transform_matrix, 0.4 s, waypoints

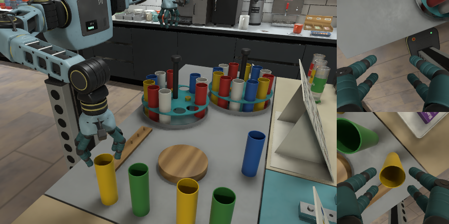R 495 -526 169, 0 0 -100, -70 -72 0, 54, tips 18 -35 131, 19 35 131, -19 35 131, -19 -35 131. L 311 367 331, 0 0 -100, -35 -93 0, 55, tips 19 36 131, 19 -35 131, -19 -35 131, -19 35 131. Base. Camera 853 -936 593, -33 80 -50, 92 39 0
right matrix: 0.717 -0.698 0.003 0.495 -0.698 -0.717 -0.002 -0.526 0.004 -0.001 -1.000 0.169; gripper: 0.054; thumb: 0.018 -0.035 0.131; index: 0.019 0.035 0.131; middle: -0.019 0.035 0.131; ring: -0.019 -0.035 0.131
left matrix: 0.935 -0.355 0.003 0.311 -0.355 -0.935 -0.001 0.367 0.003 0.000 -1.000 0.331; gripper: 0.055; thumb: 0.019 0.036 0.131; index: 0.019 -0.035 0.131; middle: -0.019 -0.035 0.131; ring: -0.019 0.035 0.131
base: 0.000 0.000 0.000

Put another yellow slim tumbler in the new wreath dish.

right matrix: 0.716 -0.698 0.005 0.496 -0.698 -0.716 -0.002 -0.526 0.005 -0.002 -1.000 0.126; index: 0.019 0.036 0.131
left matrix: 0.935 -0.355 0.003 0.311 -0.355 -0.935 -0.002 0.367 0.004 0.001 -1.000 0.331; ring: -0.019 0.035 0.132
